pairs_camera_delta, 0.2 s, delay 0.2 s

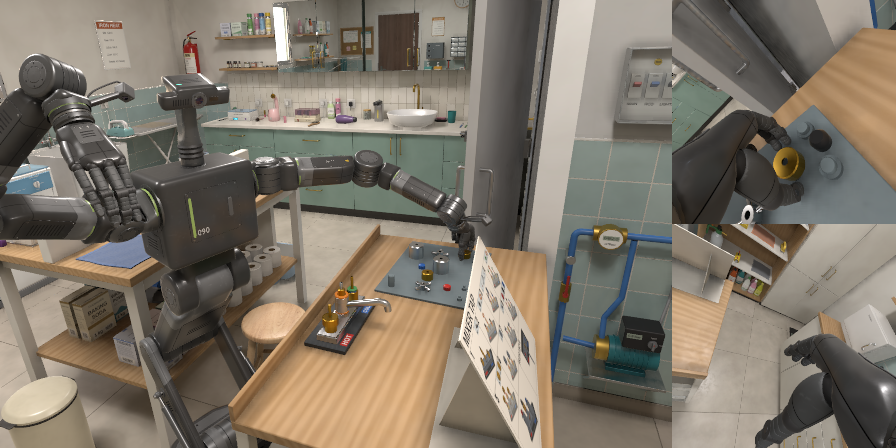R -356 -27 743, 4 93 37, 72 23 -65, 96, tips 15 -12 123, 21 106 124, 4 106 125, -13 107 122, -28 104 102. L 433 96 1536, 7 91 41, -53 38 -75, 50, tips 15 -14 125, 24 -79 126, 6 -80 126, -10 -40 66, -21 -39 60. Base. Camera 703, -4 -93 -37

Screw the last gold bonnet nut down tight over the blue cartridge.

R: position x=+0 y=+0 z=+0 | L: position x=+1 y=+1 z=+0 grip=-3 thumb thumb_x=+0 thumb_y=-3 thumb_z=+0 index index_x=+0 index_y=+3 index_z=+0 middle middle_x=+0 middle_y=+4 middle_z=+0 ring ring_x=+0 ring_y=-1 ring_z=+0 little little_x=+0 little_y=+0 little_z=+0 | base forward=+0 left=+0 turn_left=+0.0
